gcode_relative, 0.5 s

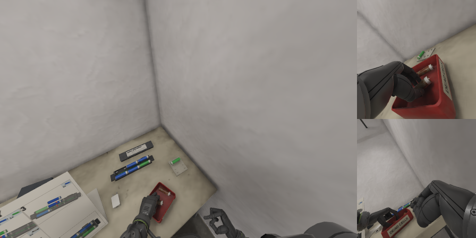R 211 -137 84, 31 95 -8, 90 -26 34, 0, tips 17 37 68, 15 37 103, 5 36 63, -8 34 56, -19 33 50. L 308 68 23, 33 -16 -93, -89 28 -36, 13, tips 13 -27 104, 19 -52 105, 5 -52 105, -8 -36 47, -18 -35 42. Base. Camera 133 -13 703, 74 -11 -66, -15 -99 0

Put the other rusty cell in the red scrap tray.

T2 G91 G1 X0.0 Y0.0 Z12.3 A0.0 B0.0 C0.0 S17.7
T2 M100 (thumb) -0.5 14.8 3.7
T2 M100 (index) 0.7 -9.0 1.8
T2 M100 (middle) 0.5 -9.8 2.5
